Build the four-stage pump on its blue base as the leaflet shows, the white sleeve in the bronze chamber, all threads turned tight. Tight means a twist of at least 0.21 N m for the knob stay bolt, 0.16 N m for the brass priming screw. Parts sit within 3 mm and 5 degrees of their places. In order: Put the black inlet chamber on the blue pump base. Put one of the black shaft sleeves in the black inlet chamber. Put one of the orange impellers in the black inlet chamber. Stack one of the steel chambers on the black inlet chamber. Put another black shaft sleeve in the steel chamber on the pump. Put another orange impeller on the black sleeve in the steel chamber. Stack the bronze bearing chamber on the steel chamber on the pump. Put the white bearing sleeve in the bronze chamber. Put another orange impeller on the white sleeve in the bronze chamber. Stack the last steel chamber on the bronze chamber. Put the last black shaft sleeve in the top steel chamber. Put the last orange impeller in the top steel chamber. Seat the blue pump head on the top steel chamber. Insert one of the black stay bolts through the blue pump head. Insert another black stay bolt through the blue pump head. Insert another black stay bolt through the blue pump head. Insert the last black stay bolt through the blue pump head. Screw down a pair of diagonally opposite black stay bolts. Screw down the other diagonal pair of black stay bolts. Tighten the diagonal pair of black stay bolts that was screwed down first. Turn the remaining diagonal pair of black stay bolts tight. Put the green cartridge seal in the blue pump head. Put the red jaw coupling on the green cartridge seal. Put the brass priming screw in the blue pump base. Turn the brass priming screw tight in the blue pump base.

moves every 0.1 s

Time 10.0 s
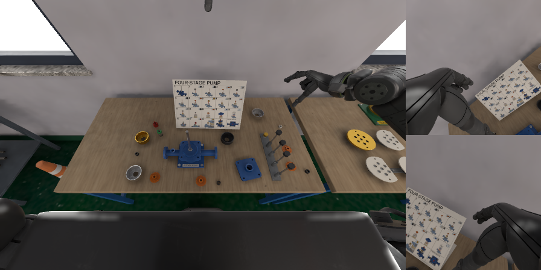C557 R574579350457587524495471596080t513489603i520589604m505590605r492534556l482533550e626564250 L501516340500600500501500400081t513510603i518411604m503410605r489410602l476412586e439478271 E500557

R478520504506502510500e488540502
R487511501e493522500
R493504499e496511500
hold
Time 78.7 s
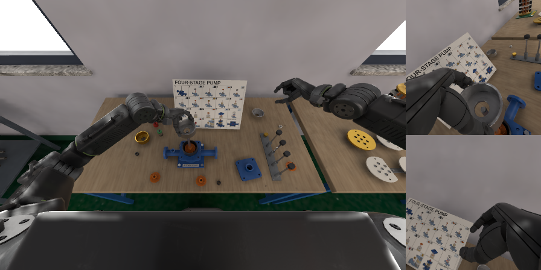C557 R568584351449581529499466594018t513518605i513561606m506537562r491534556l482533550e628552252 L480612334530594484451500413073t512503604i520418605m505418605r491464547l482465543e397590278 E500557

L499537498
L499546498
L499551498
L499553498
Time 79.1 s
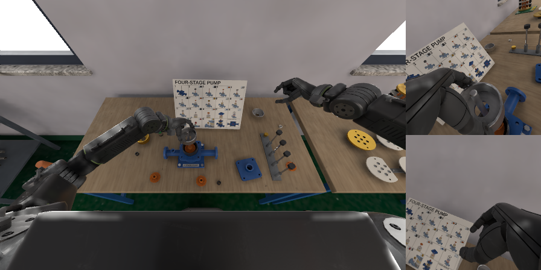C557 R568584351449581529499466594018t513518605i513561606m506537562r491534556l482533550e628552252 L481628334530594484451500413073t512503604i520418605m505418605r491464547l482465543e398595274 E500557

L499552499
L499546499
L499538499
L499527499
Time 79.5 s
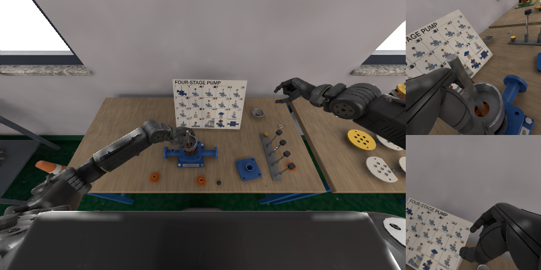C557 R568584351449581529499466594018t513518605i513561606m506537562r491534556l482533550e628552252 L481643334530594484451500413073t512503604i520418605m505418605r491464547l482465543e400600270 E500557

L499518498
L499512498
L499508499
hold
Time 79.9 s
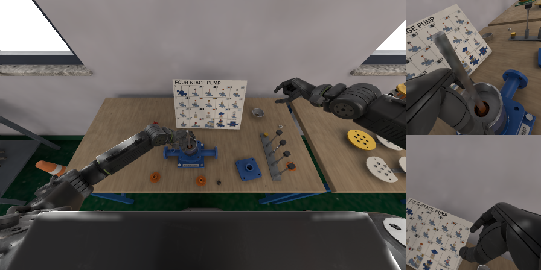C557 R568584351449581529499466594018t513518605i513561606m506537562r491534556l482533550e628552252 L480648334530594484451500413073t512503604i520418605m505418605r491464547l482465543e402601269 E500557

L499501499
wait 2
L499501499t501485501i499508501m501507500
Lt500499500i500501500m500501500
Lt500501500i500499500m500499500
Lt500501500i500498500m500498500
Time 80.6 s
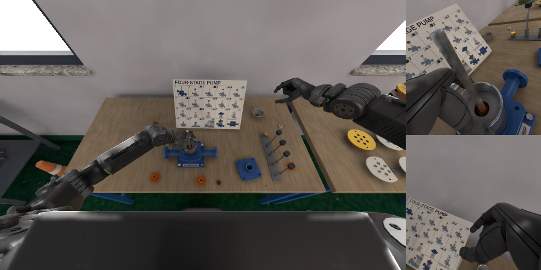C557 R568584351449581529499466594018t513518605i513561606m506537562r491534556l482533550e628552252 L480648334530594484451500413077t513506604i520416604m505417605r491464547l482465543e402602269 E500557

Lt500501500i500498500m500498500
Lt500502500i500498500m500497500
Lt500505499i499497500m500495500r500502502l500501503
Lt500504500i500497500r501503503
Lr500502505l501502505
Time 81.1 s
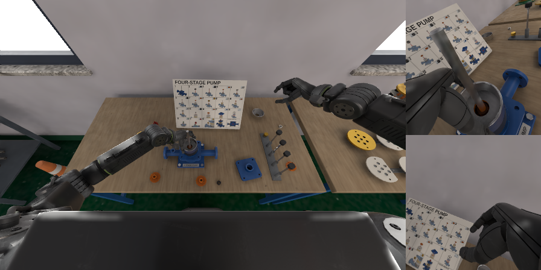C557 R568584351449581529499466594018t513518605i513561606m506537562r491534556l482533550e628552252 L480648334530594484451500413081t513510603i520411604m505412605r491466549l481466545e402602269 E500557

Ll500500503
Lr500500503
Ll500500501
Lr500500502l500500501
hold
Lr500500502l500500501
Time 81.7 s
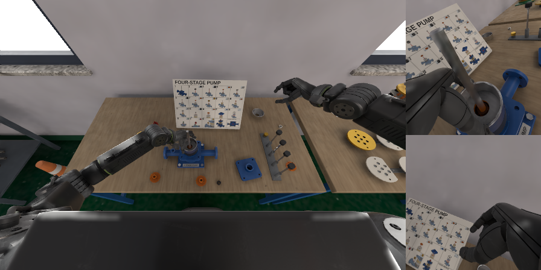C557 R568584351449581529499466594018t513518605i513561606m506537562r491534556l482533550e628552252 L480648334530594484451500413081t513510603i520411604m505411605r492467554l481466549e402602269 E500557

hold
Ll501501502
Ll501501501
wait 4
L499494499
L499485499
L498474500
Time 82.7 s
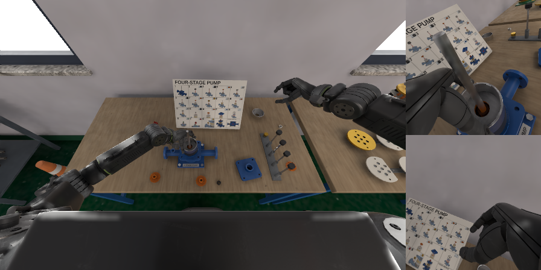C557 R568584351449581529499466594018t513518605i513561606m506537562r491534556l482533550e628552252 L480647334530594484451500413081t513510603i520411604m505411605r492467555l482467550e401601269 E500557

L496467501
L489464502500500501500t500490501i500505501m500506500
L477464504501499502500t500485501i500511501m500512500
L464475504501498503500t500485501i500512501m500513500
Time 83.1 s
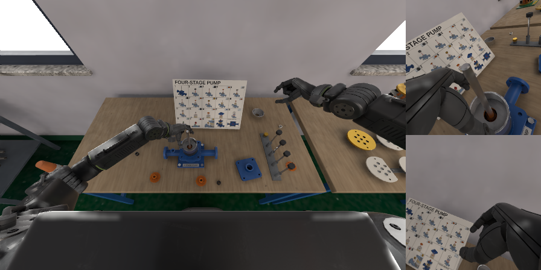C557 R568584351449581529499466594018t513518605i513561606m506537562r491534556l482533550e628552252 L477636335529594484452500412074t513503604i520416605m505416605r492467555l482467550e398597270 E500557

L452494502502496504500t500488500i500512500m500512500
L445512500502495505500t500487500i500511500m500512500
L441522498502495505500t500486500i500511500m500512500
L440525498502494506500t500493500i500511500m500512500
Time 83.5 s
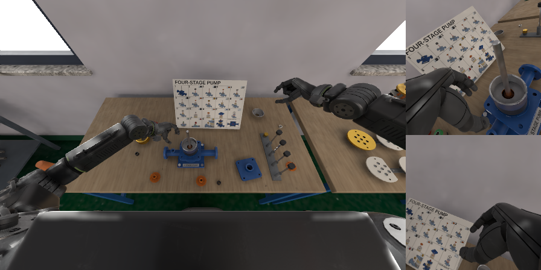C557 R568584351449581529499466594018t513518605i513561606m506537562r491534556l482533550e628552252 L461637336525596488456500410043t513487605i520431606m505432605r492467555l482467550e389591264 E500557

L440526498502494506500t500496500i500510500m500505500
L441527498502494506500t500497500i500506500m500505500
L441527498503494506500i500504500m500503500
L441526498503494507500t500494499i499503499m500504499
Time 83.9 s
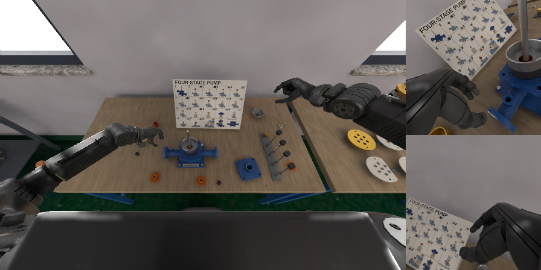C557 R568584351449581529499466594018t513518605i513561606m506537562r491534556l482533550e628552252 L441646335519598491462499407029t513482605i520440606m505439605r492467555l482467550e383585257 E500557

L440526498503494507500t500499500i500501500m500501500
L441526498502494507500
L440527498502494506500
L442526498502495506500
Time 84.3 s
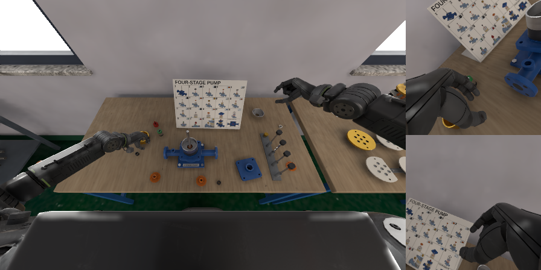C557 R568584351449581529499466594018t513518605i513561606m506537562r491534556l482533550e628552252 L421655335513599495469499405027t513480605i520441606m505441605r492467555l482467550e380582253 E500557

L445524498503495506500e496493497
L452521498503495506500
L461516498502496505500
L473511498501497503500
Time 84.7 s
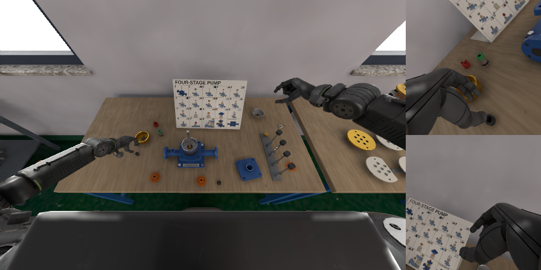C557 R568584351449581529499466594018t513518605i513561606m506537562r491534556l482533550e628552252 L404662335507600498474500403027t513480605i520441606m505441605r492467555l482467550e379580252 E500557

L485506499
hold
hold
hold
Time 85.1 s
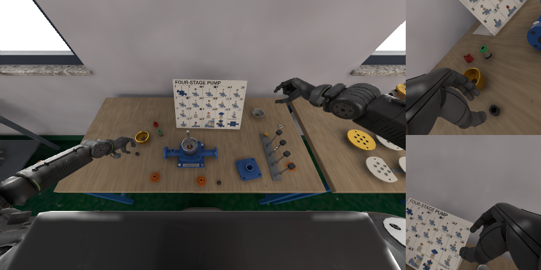C557 R568584351449581529499466594018t513518605i513561606m506537562r491534556l482533550e628552252 L400664334506600499475500403027t513480605i520441606m505441605r492467555l482467550e379580252 E500557

L501508500
L502517500
L503525500500500501500
L503528500
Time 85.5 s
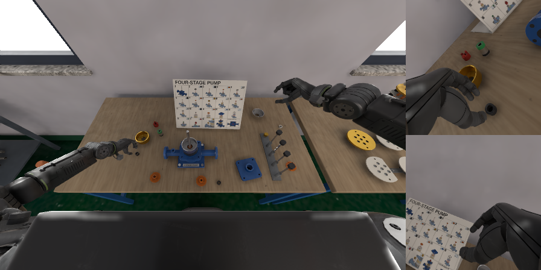C557 R568584351449581529499466594018t513518605i513561606m506537562r491534556l482533550e628552252 L401670335505600499475500403027t513480605i520441606m505441605r492467555l482467550e380583253 E500557

L503526500
L502523499
L501518499
L500514499
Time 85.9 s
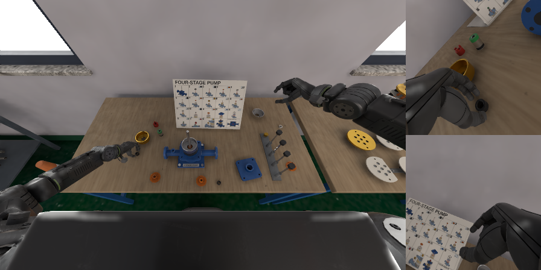C557 R568584351449581529499466594018t513518605i513561606m506537562r491534556l482533550e628552252 L401677335505600499475500403027t513480605i520441606m505441605r492467555l482467550e384588254 E500557

hold
L500503499
hold
Lt500497500i500504500m500502500
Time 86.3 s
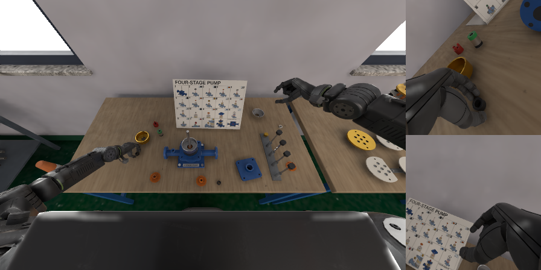C557 R568584351449581529499466594018t513518605i513561606m506537562r491534556l482533550e628552252 L401679335505600499475500403027t513480605i520441606m505441605r492467555l482467550e385590255 E500557

Lt500495500i500506500m500505500
Lt500495500i500506500
Lt500495500i500506500m500505500
Lt500496500i500506500m500505500
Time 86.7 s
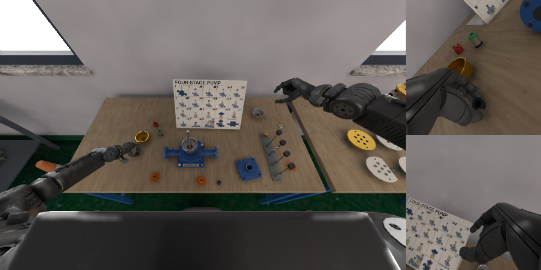C557 R568584351449581529499466594018t513518605i513561606m506537562r491534556l482533550e628552252 L401679335505600499475500403017t513476605i520447606m505446605r492467555l482467550e385590255 E500557

Lt500500499i500502500m500505500
Lm500505500
L500500499t500494499i499504499m500501500
Li499505499r500499499l500500499
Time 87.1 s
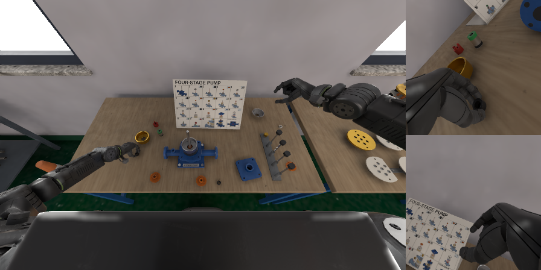C557 R568584351449581529499466594018t513518605i513561606m506537562r491534556l482533550e628552252 L401679335505600499475500403015t512477605i520449606m505449606r492467555l482467550e385590255 E500557

Lm500499499r500500498l500500498
Lt501494499i499504499
Lm500501499r500500498l500500498
hold
hold
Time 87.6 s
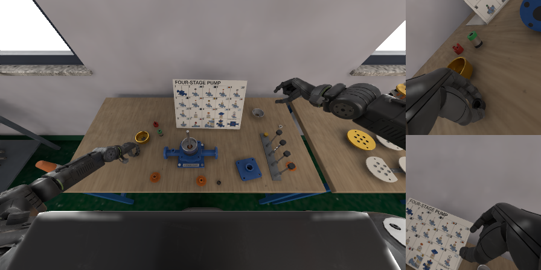C557 R568584351449581529499466594018t513518605i513561606m506537562r491534556l482533550e628552252 L401679335505600499475500403015t512476605i520449606m505448605r492466552l482467547e385590255 E500557

L501487499
L503474499
L511461500500502500500
L522456499500504500500
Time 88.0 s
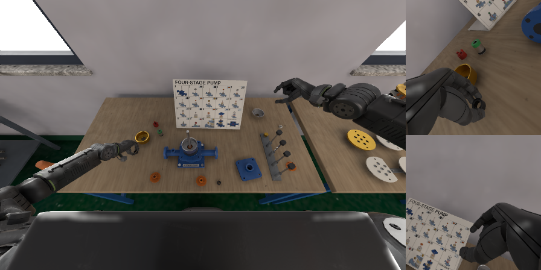C557 R568584351449581529499466594018t513518605i513561606m506537562r491534556l482533550e628552252 L403671335504600499474500403015t512476605i520449606m505448605r492466552l482467547e382586253 E500557

L537454500500507500500
L548455500501510500500
L554455500500511499500
L556456501500512499500
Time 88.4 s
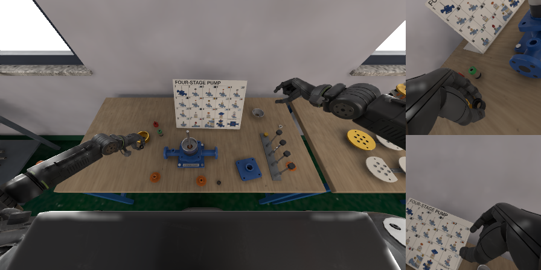C557 R568584351449581529499466594018t513518605i513561606m506537562r491534556l482533550e628552252 L418656336504600499464500407015t512476605i520449606m505448605r492466552l482467547e380582252 E500557

L557456500500512499500
L558456500500512499500
L558455500500512499500
L557455500500512500500
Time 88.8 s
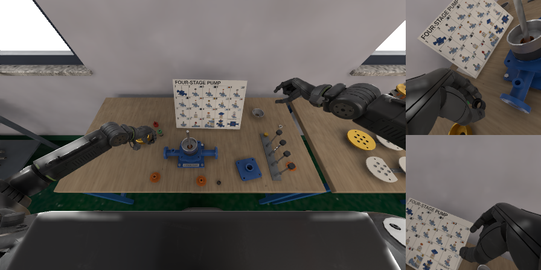C557 R568584351449581529499466594018t513518605i513561606m506537562r491534556l482533550e628552252 L438641336504600498452500412015t512476605i520449606m505448605r492466552l482467547e381582256 E500557

L557456500500511500500
L557456500500511500500
L557456500500511499500
L556456500500512499500
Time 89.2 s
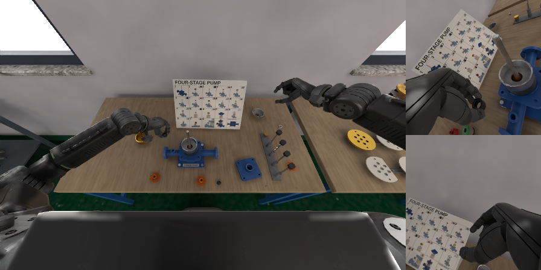C557 R568584351449581529499466594018t513518605i513561606m506537562r491534556l482533550e628552252 L457627337504600498441500419015t512476605i520449606m505448605r492466552l482467547e386586266 E500557

L555458500500511499500
L551460500500511500500
L543466500500509500500e526499535
L533473499500507500500e519493530
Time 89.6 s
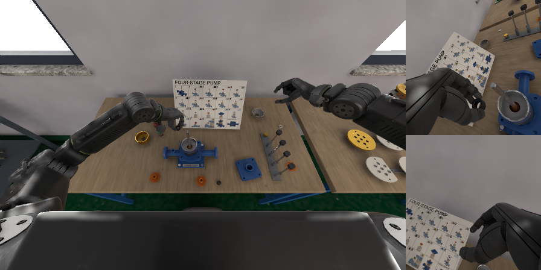C557 R568584351449581529499466594018t513518605i513561606m506537562r491534556l482533550e628552252 L473614337503600497432500427015t512476605i520449606m505448605r492466552l482467547e395588278 E500557

L520483499t503494499r500499499e511492519
hold
hold
hold
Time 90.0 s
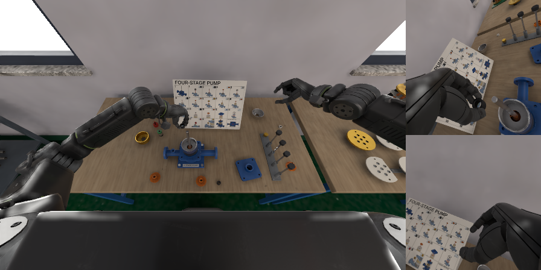C557 R568585351449581529499466594018t513518605i513561606m506537562r491534556l482533550e628552252 L477611337503600497431500428015t513476605i520449606m505448605r492465552l482467547e397586283 E500557

hold
Lt500494499
hold
L501500498t500492498i499505498m500502499
L506502494t501488496i499507497m500504498r500500499l500499499e501497504
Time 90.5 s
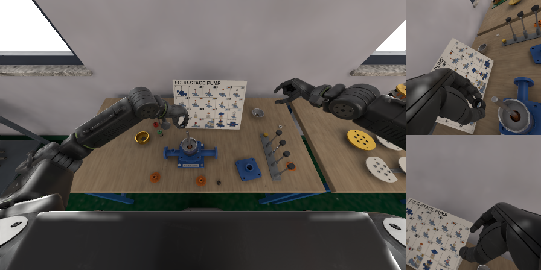C557 R568585351449581529499466594018t513518605i513561606m506537562r491534556l482533550e628552252 L477611337504600497431500428014t512475605i520449606m505448605r492465552l482467547e397586283 E500557

L512503490t502486495i499508497m500505498r500500498l501499498e502496506
L514505489e503497506
L512506490t502487496r500500498l500499498
L507507493r500500498
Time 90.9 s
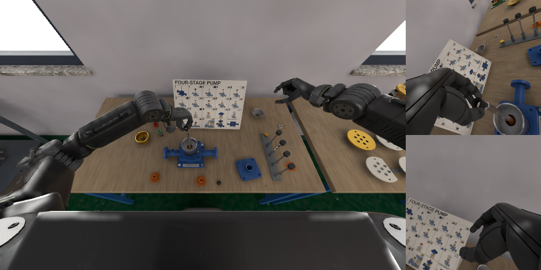C557 R568584351449581529499466594018t513518605i513561606m506537562r491534556l482533550e628552252 L481613335503600497431500428013t512474604i521449606m505448605r492465550l482466545e398585284 E500557

L502508496
L500508498r500499498l500499498
L499507499
L499504499
